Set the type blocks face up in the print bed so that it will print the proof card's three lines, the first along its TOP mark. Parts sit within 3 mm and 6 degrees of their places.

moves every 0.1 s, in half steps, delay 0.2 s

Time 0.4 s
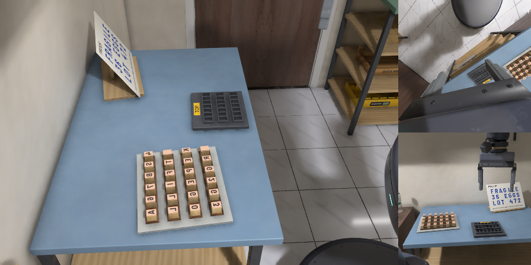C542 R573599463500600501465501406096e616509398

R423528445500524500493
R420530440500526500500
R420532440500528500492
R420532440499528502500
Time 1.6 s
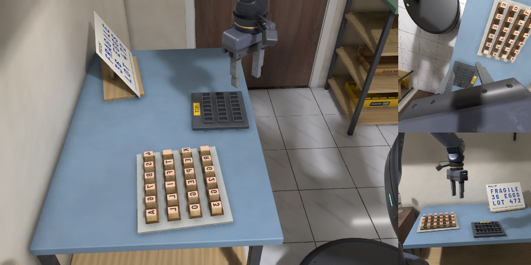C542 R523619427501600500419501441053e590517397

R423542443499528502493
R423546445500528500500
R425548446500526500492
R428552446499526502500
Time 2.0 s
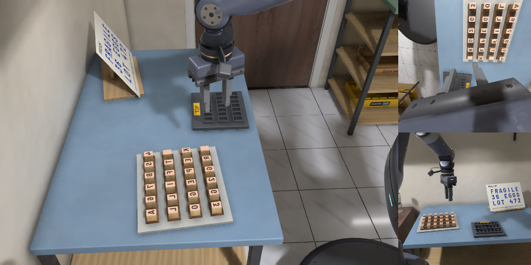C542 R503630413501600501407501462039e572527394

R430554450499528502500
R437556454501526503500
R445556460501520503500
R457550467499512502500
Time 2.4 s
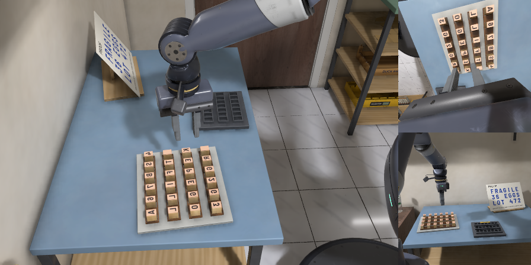C542 R487642402501600500402501481031e559540390

R469542478499506502500
R482530488
R490520493
R495510497
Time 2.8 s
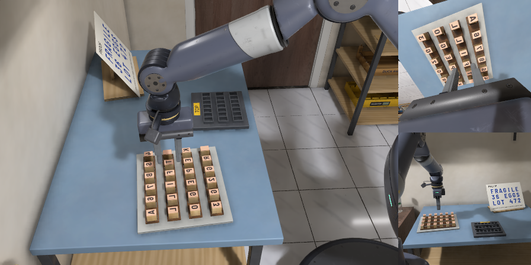C542 R480651397500600500401500488031e552550388

hold
hold
hold
hold
hold
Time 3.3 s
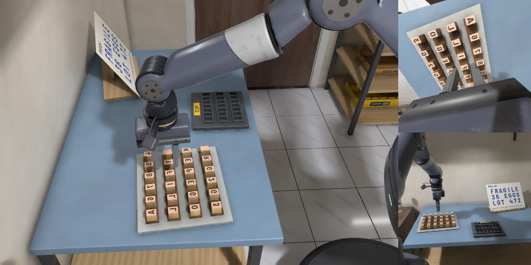C542 R479653396500600500401500487031e551551387

hold
hold
R504496501
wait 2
R502500501
hold
R503512509
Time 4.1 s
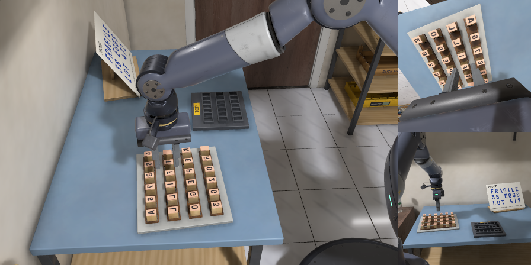C542 R479653396500600500401500487031e551550387

R506530523500498500500
R507540526
R506538513
R503532502
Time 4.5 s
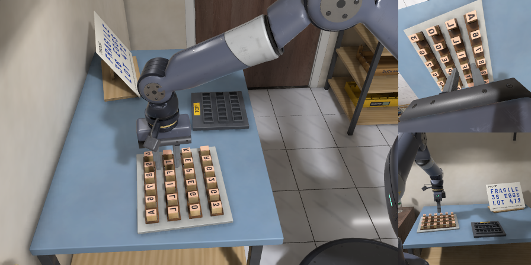C542 R480657399500600500401500487031e550554390

R501526498
R502520501
R502516501
R502508501
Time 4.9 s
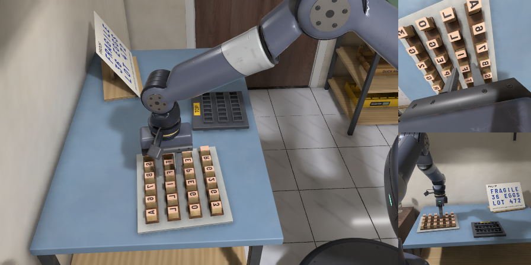C542 R480664400500600500401500487031e548557390

hold
R502498501500500500483
R503500499
hold
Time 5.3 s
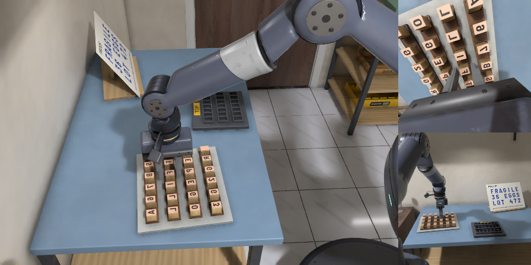C542 R480666400500600500401500487030e547558390

hold
R502500501
hold
R502500501500500500490
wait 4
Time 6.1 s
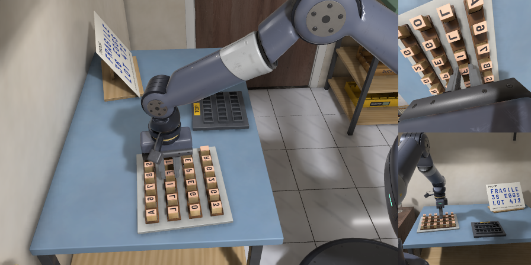C542 R480666400500600500401500487021e547558390

R502490501
R502476501
R502464501
R503460502
R507466519
R511476538
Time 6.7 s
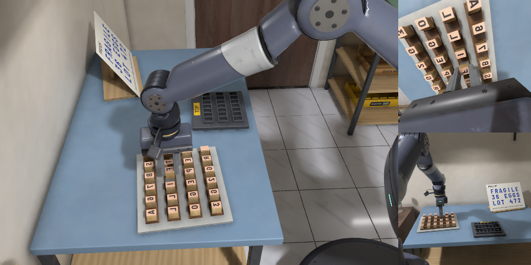C542 R480661400500600500401500487021e549554390

R517480559500502500500
R523482575
R527486587500504500500
R526492591
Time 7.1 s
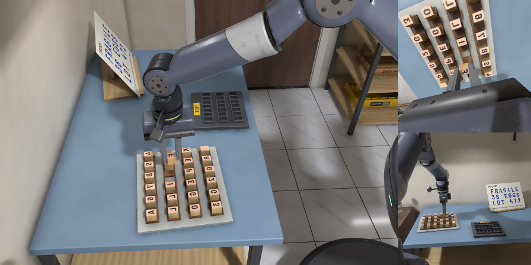C542 R482656407500600500401500487021e551552394

R527496594500502500500
R527498594500502500500
R527498594500504500500
R527500594
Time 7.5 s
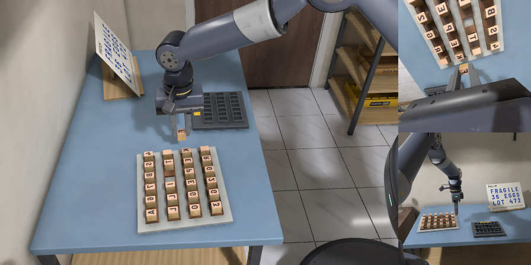C542 R488654430500600500401500489021e555551407

R526500591502502501500
R526498591502502501500
R527498594500504500500
R526500591
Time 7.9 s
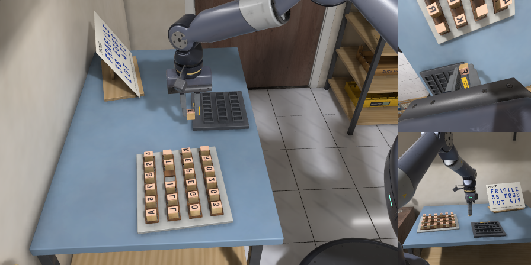C542 R494655450500600500400500491021e558554417

R526502591500502500500
R526502588502504501500
R524504577
R519506562
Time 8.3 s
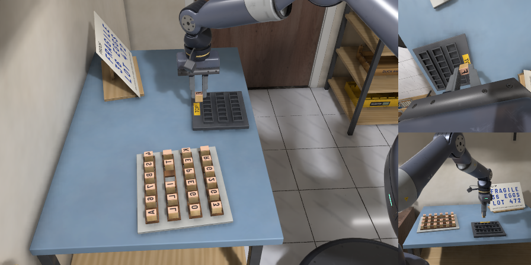C542 R498655468500600500400500493021e561559425

R512506541
R508506524
R503502509500502500500
hold
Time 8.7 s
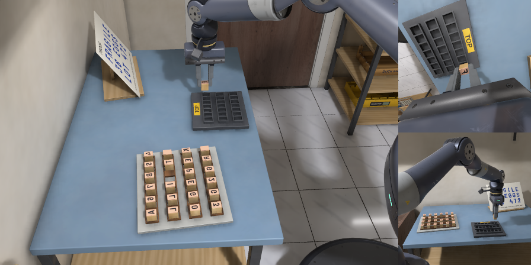C542 R502656483500600500400500495021e563566433

hold
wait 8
R501500498
hold
hold
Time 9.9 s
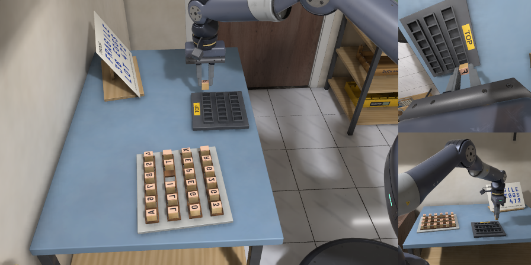C542 R503657483500600500400500496021e563566433

hold
R504498498
R507500497
R507510497
R504518498
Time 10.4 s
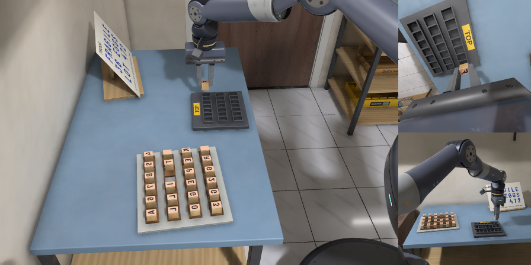C542 R503657483500600500400500496021e563566433

R501522498
R500518500
R502516501
R503514499
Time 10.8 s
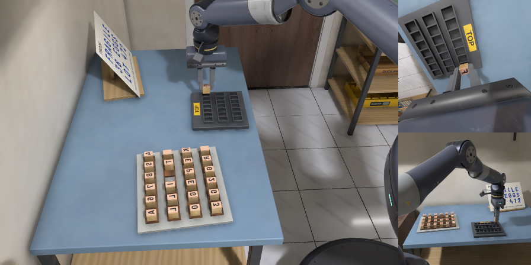C542 R503661483500600500400500496021e562568434

R501512498
R501510498
hold
hold
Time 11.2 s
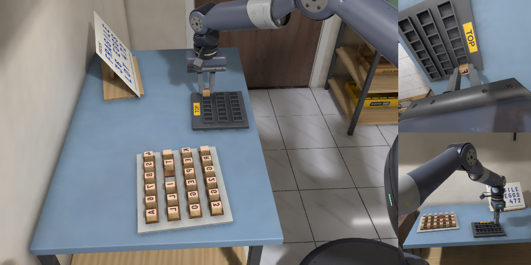C542 R503664483500600500400500496021e562570434

R501500498500502500510
hold
hold
R503498499
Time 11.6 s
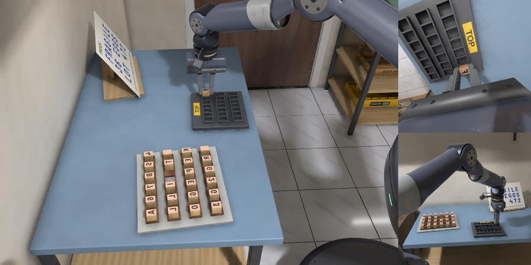C542 R503665483500600500400500496026e562570434

R503496499
R503482499
R501468496
R501470479500498500500
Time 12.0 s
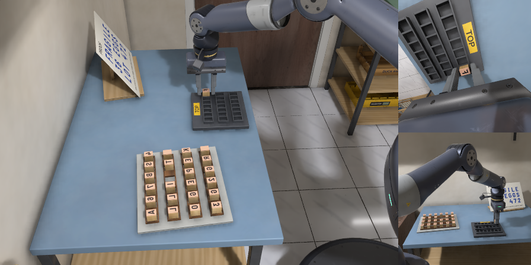C542 R503664483500600500400500496031e562570434

R502480456
R500482431500498500500
R499484413500496500500
R500488405500496500500
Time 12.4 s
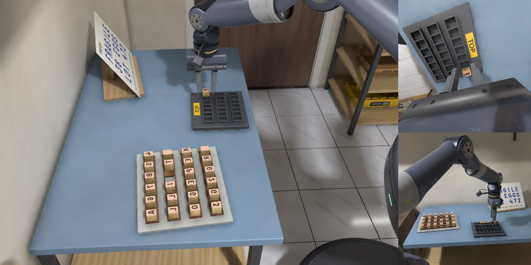C542 R503659474500600500400500495031e562560429

R500494397500496500500
R499496395500496500500
R501498393500496500500
R501498396500496500500
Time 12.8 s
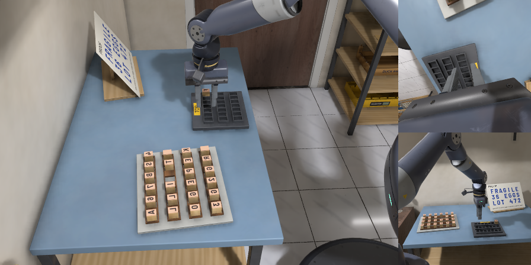C542 R503657455500600500400500492031e562552420

R501498393498496499500
R499502395498496499500
R501506400500496500500
R502508413
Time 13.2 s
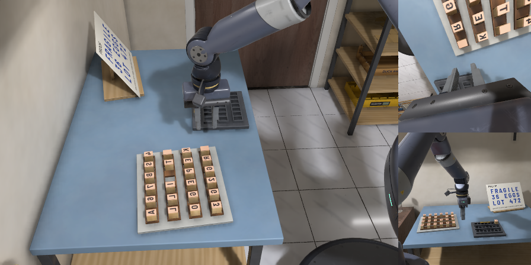C542 R502658429500600500401500489031e561543405

R501510429499498502500
R502514453
R503514473498498499500
R500508488
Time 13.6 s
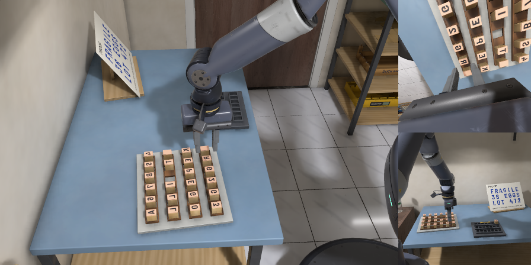C542 R502660413500600501401500487031e559542397

R501500496
hold
hold
hold
hold
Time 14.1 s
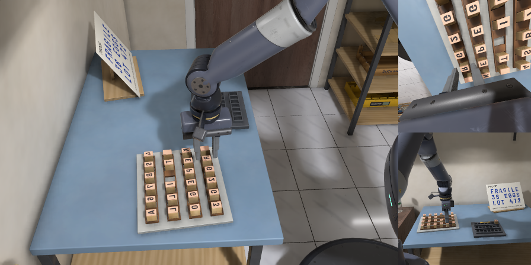C542 R502661411500600500401500486031e558542396

hold
R503498502
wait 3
R502510501
R503522502
R503524502
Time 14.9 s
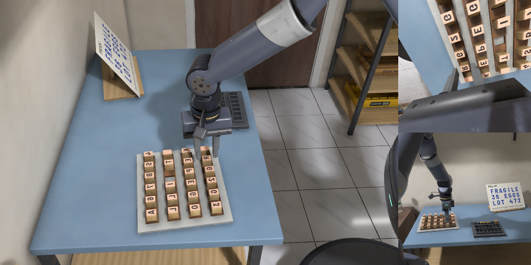C542 R502662411500600500401500486031e558543397

R502516501500500500484
R502508501
hold
R503502499
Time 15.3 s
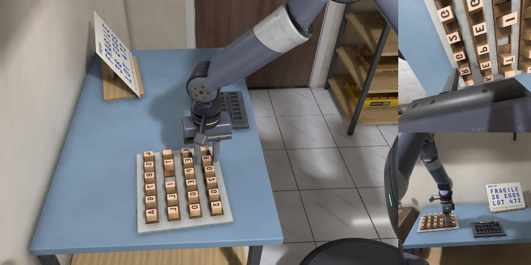C542 R502666412501600500401501486022e556545397

hold
hold
R502490501500500500490
R502478501
R502464501
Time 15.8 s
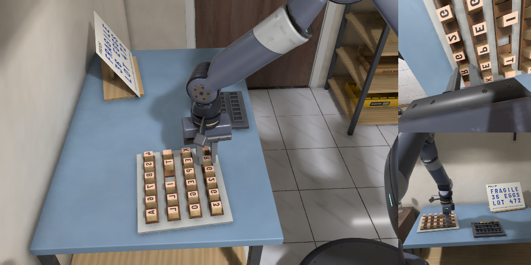C542 R502666412501600500401501486021e556545397

R503460502
R502468518
R501478539500502500500
R503484562
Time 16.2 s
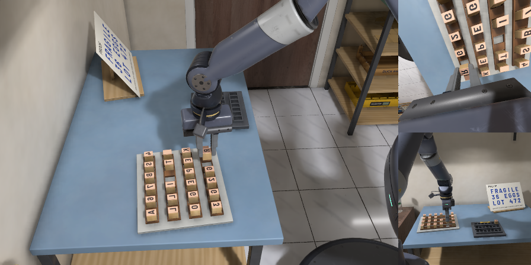C542 R502659412500600500401500486021e559541397

R504486579500504500500
R503490590500504500500
R503492595500504500500
R504496596502504501500
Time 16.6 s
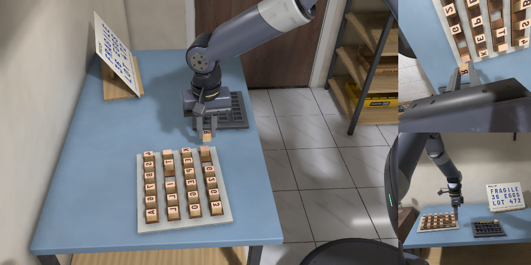C542 R502656427501600500401501489021e561541403

R505498599502504501500
R503498598500504500500
R503500598500504500500
R503502598502504501500
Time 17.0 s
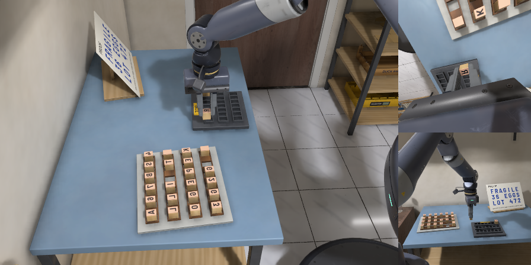C542 R503655449500600500400500492021e562546414

R504502593502504501500
R504504579
R502506563500502500500
R500508543
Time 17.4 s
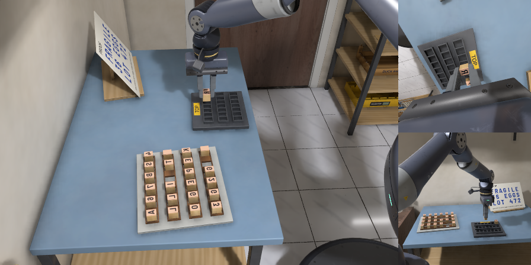C542 R503656471500600500400500495021e563557427

R502506525502502501500
R502504511
hold
hold
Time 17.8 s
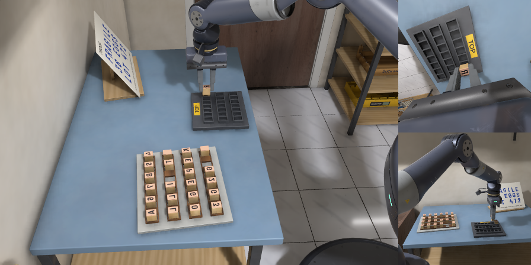C542 R504658478500600500400500496021e563562430

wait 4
R501498498
hold
hold
R501508498
R501516498
R503520499
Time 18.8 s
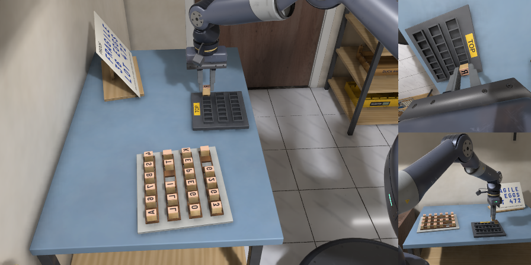C542 R503658478500600500400500496021e563562430

R503518499
R503516499
R501512498
R501510498
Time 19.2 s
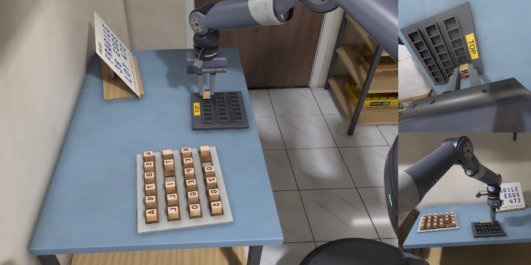C542 R504662478500600500400500496021e562565431

R501510498
hold
hold
R503502499500500500510
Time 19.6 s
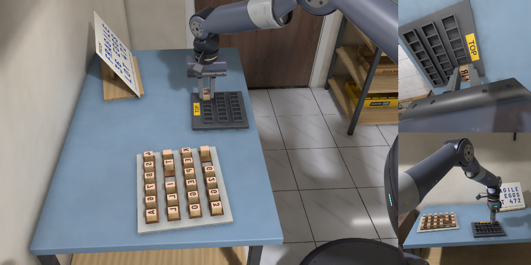C542 R503665478500600501400500496021e562566431

hold
hold
hold
R501494498
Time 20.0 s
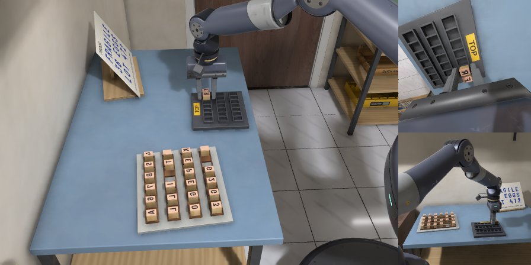C542 R503665478500600501400500496031e561566431

R501480498
R501468496
R496470481
R489478462
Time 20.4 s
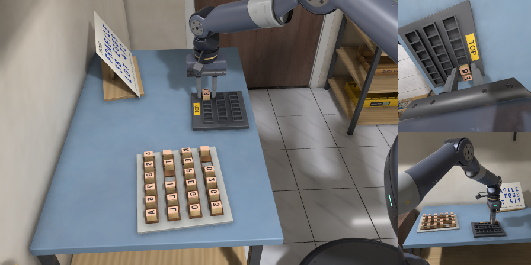C542 R503663478500600501400500496031e562565431

R483484439500498500500
R479484422
R477488411500498500500
R473492406
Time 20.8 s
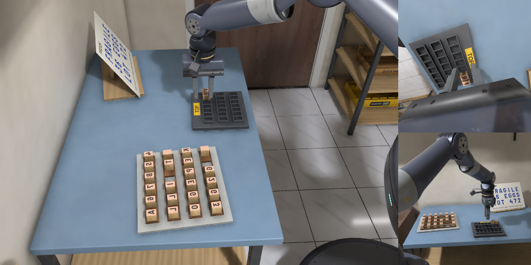C542 R500658468500600501400500495031e561559426

R473496406498498499500
R473498406498496499500
R472498403
R474498404499498502500
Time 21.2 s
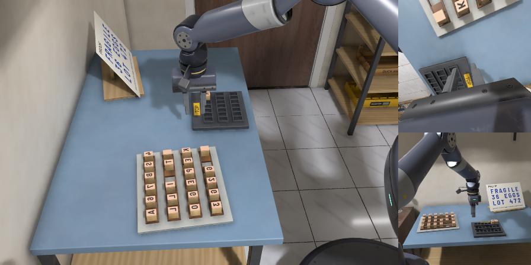C542 R493657445501600500400501493031e557553413

R474500404499498502500
R472498403500498500500
R473498406500498500500
R475498407500496500500
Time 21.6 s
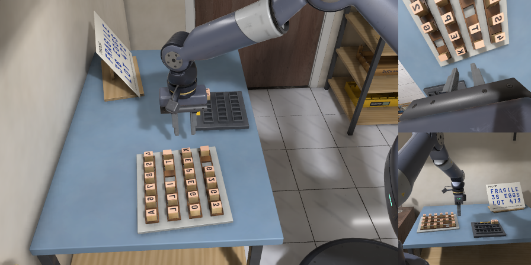C542 R487657423500600500400500492031e554552402

R475498407
R474498404499498502500
R473498406499498502500
R471500405
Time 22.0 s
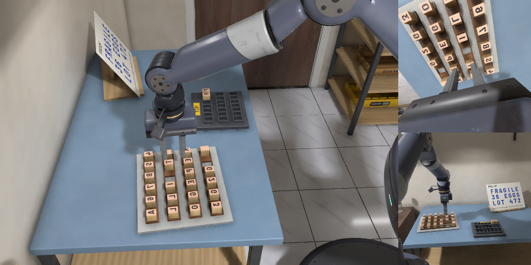C542 R482657405500600501401501490031e551552394

R473504406500498500500
R475506407500496500500
R478508421
R482512436
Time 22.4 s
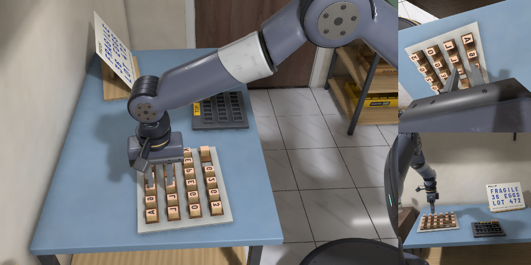C542 R474658382500600501401500488031e547557380

R490514457
R495512475
R499506490
R501500498
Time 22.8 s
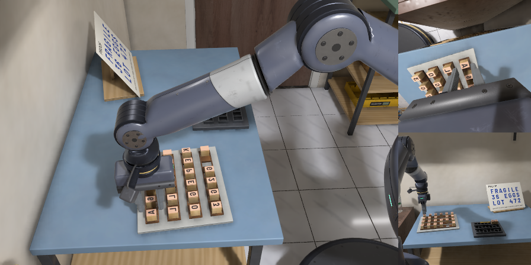C542 R471661371500600501401500487031e545562374

hold
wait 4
R502498504
hold
hold
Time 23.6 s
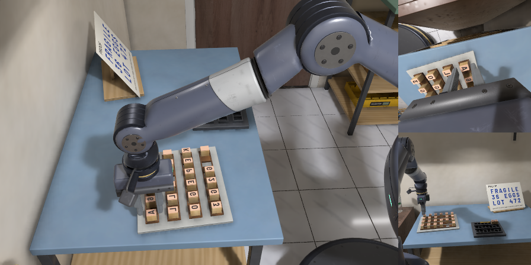C542 R471661371500600500401500487031e545562374

hold
R504510501500498500500
R504522501
R503524502
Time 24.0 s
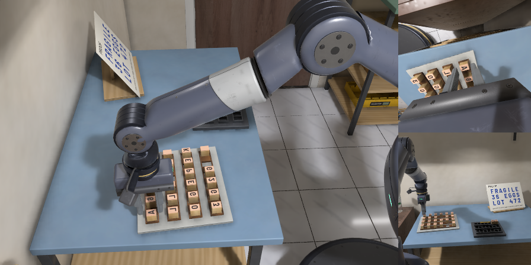C542 R471661371500600500401500487031e545562374

R502516501499500502484
R502508501
hold
hold
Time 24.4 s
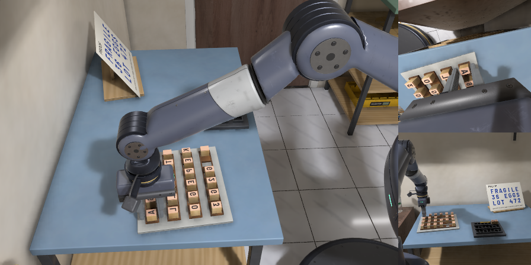C542 R471666371500600500401500486025e544564374

R502500501
hold
R502500501500500500490
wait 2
R502488501
R502476501
R503464502
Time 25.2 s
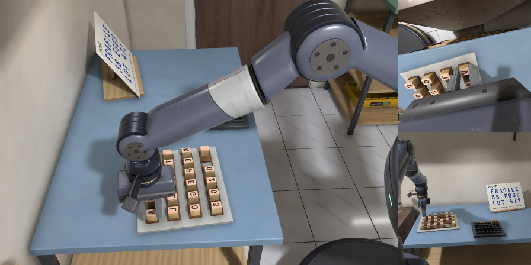C542 R471666371500600500401500486021e544565374

R504460505
R509468520
R514478540
R522482565500502500500
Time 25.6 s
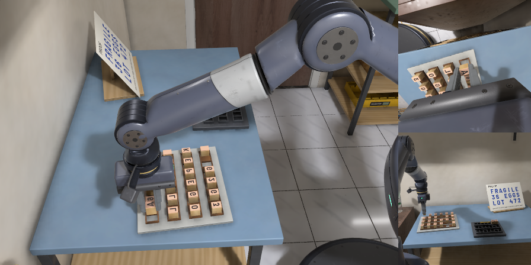C542 R471659372500600500401500486021e546561375

R526482584
R531488595500502500500
R534494601500504500500
R533496600500504500500
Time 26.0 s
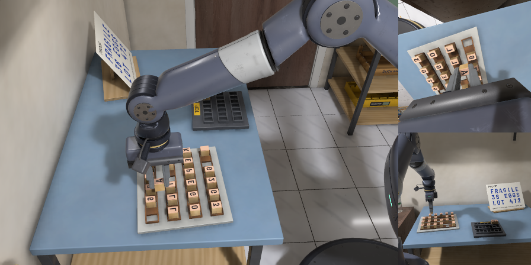C542 R477656390500600500401500488021e549553384

R534498601
R533498600500502500500
R534498601500504500500
R533498600
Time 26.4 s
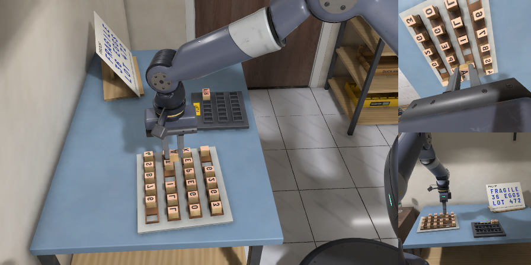C542 R483655409500600500401500489021e552551393

R533498603501502498500
R533498603501504498500
R533498600
R533500600502502501500
